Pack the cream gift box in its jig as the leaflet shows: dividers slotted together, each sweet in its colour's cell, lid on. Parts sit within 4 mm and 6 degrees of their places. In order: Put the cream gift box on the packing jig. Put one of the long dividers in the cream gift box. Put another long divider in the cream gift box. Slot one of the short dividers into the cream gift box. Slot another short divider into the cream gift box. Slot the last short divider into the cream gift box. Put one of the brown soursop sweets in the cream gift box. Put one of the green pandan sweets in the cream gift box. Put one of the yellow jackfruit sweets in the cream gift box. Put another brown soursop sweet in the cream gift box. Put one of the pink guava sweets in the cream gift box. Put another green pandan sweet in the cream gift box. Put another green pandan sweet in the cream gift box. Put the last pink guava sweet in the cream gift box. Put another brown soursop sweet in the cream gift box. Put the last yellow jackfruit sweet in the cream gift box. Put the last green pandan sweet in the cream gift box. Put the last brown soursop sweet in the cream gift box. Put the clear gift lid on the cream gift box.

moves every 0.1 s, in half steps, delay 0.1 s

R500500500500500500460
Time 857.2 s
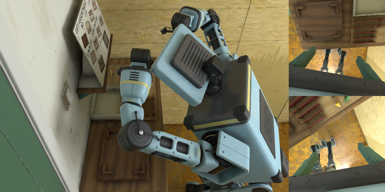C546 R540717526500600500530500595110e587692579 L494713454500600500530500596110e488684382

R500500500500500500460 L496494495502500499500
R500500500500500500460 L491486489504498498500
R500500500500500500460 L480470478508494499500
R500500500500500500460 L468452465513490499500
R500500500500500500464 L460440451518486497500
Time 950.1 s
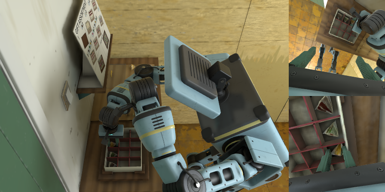C546 R457777436498600500400498501034e497724502 L493698404496599515483484597110e524683336

R500500500500500500500
R500500500
hold
hold
R500500500500500500497
hold
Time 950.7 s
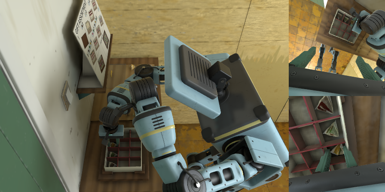C546 R457777436498600500400498501031e497724502 L493698404496599515483484597110e524683336

hold
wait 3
R500500500500500500496
R502496499499500498500
R504492498500500494495
R504494500
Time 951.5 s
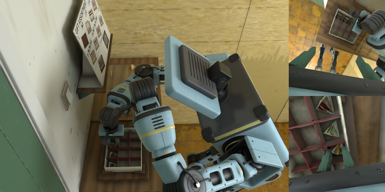C546 R458776436500600500400500501022e497724501 L493698404496599515483484597110e524683336

R507498501
hold
hold
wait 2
R500490500
R500478500
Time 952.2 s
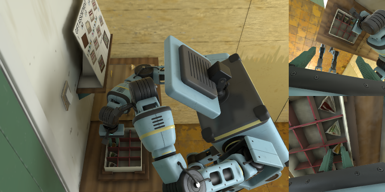C546 R459776436501600500400501501022e497724502 L492698404496599515483484597110e524683336

R500456500
R504440505500498500503
R519434531501492502500
R538442565500486504500e508470581
R550468594500484504500
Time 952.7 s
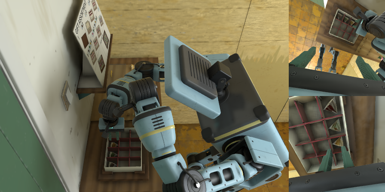C546 R461762440499600500400499497025e498717510 L492698404496599516483484597110e524683336

R555496612500482504500
R553510619500480504500
R546512622500478504503e554508625
R536512624499476503500
R529512627500476504500
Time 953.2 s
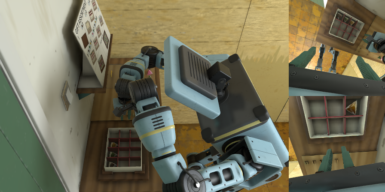C546 R474761470494600498403493479028e510718544 L493697404496599515483484597110e524682335

R520516628500476504500
R510512628498476505504
R503512628498476505500
R499512628498476505500
R497510629498476505500
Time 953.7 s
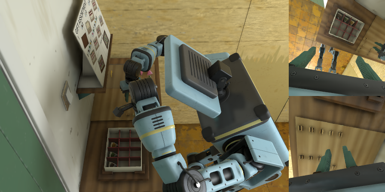C546 R478764505489599495410488458032e534722569 L493698404496599515483484597110e524683335

R496512627498476505500
R496510627498476505500
R498510626498478505504
R501510627496480506500
R504512626498480505505
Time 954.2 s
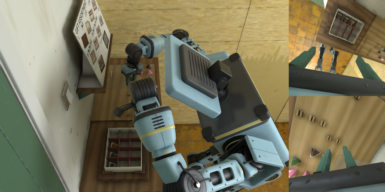C546 R477767540487599489422483440036e555721579 L493698404496599515483484597110e524683335

R508520618497482503500
R510528602497484503500
R506534562
R504534524501496502500
R499522503
